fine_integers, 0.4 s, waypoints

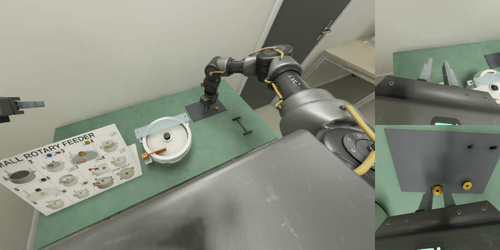R 569 -368 851, 0 0 -100, 26 -97 0, 24. L 589 329 1168, 67 -28 -68, -39 -92 0, 27. Base. Camera 115 -28 1477, 51 -22 -83, -40 -92 0
56944,-36798,85111,31141,4114,10,2368,58867,32912,116845,26944,-5438,11707,2664,0,0,0

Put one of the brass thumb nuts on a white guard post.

53163,-28082,94993,31144,4097,-9,2,58889,32894,116835,26945,-5436,11702,2664,0,-1,-1
